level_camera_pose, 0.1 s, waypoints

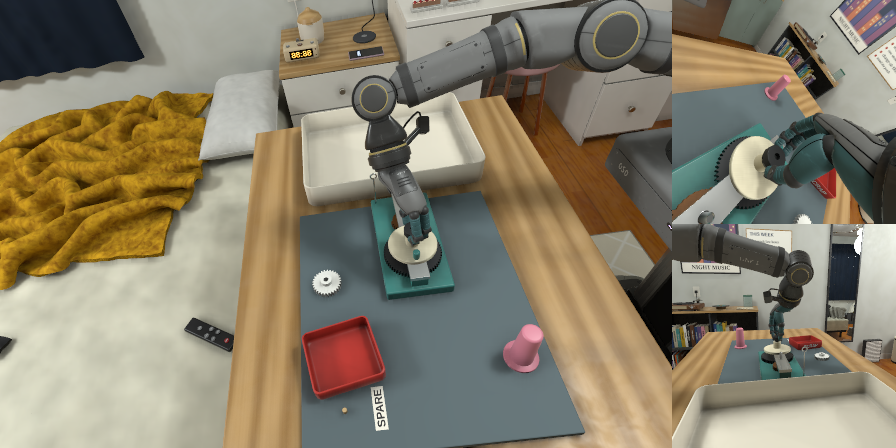R 54 526 437, -1 100 0, 30 0 -95, 25, tips 13 20 105, 21 58 105, 5 56 105. Base. Camera 634, -10 75 66, 99 14 0
R514632359499600500530500405025t500500500i500500500m500500500 B500500500

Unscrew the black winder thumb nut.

R514632359500600500454500411037t501493499i500506500m500507500
